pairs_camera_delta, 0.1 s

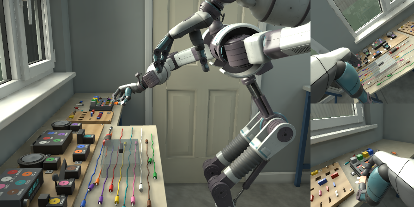R -226 5 1738, -52 83 -19, -67 -25 70, 12, tips 24 35 133, 26 80 135, 9 56 79. L 84 -114 921, 0 97 25, 100 0 -1, 119, tips 22 14 152, 30 -130 154, 6 -130 154. Base. Camera 487, 0 -97 -25

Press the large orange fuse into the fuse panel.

R: position x=-6 y=-9 z=+7 rotation rx=+4.9 ry=-10.7 rz=-8.7 grip=-12 thumb thumb_x=+1 thumb_y=+4 thumb_z=-1 index index_x=+1 index_y=-5 index_z=-2 middle middle_x=+0 middle_y=+0 middle_z=+0 | L: position x=+0 y=+0 z=+0 | base forward=+0 left=+0 turn_left=+0.0
